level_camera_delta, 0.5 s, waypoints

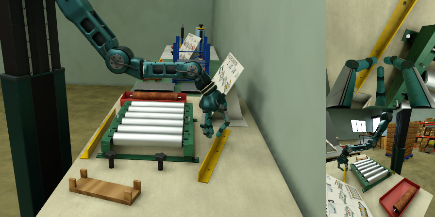R 188 476 1140, 6 100 -2, -94 6 33, 20, tips 0 -18 152, 15 9 153, -16 9 152. Base. Camera 551, 0 32 95, 100 -1 0

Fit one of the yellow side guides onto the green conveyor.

R500508499501501500501t500500500i500500500m500500500 B500500500
